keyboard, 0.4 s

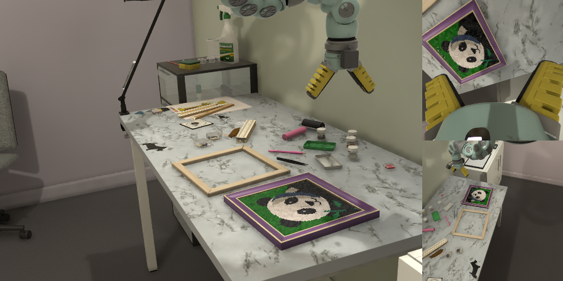R 269 257 1000, 0 100 2, 99 0 12, 87. Camera 503, -2 33 95, 100 7 0

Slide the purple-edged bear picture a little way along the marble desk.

> d1 f9 s16 k2 q1 j1
